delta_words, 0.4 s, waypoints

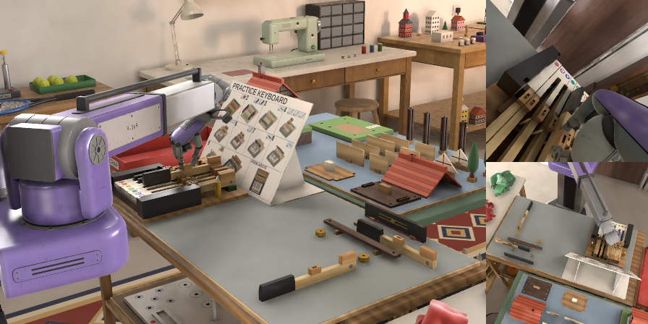R -185 614 1860, -4 99 16, -85 5 -52, 6, tips 15 27 121, 15 64 122, 7 32 70, -8 29 65, -17 31 57. Base. Camera 714, -1 31 95, 100 4 0

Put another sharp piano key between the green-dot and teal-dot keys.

R down 10 tipaway 0 close 6t501510498i501490498m500500501r500500499l501500502 B500500500
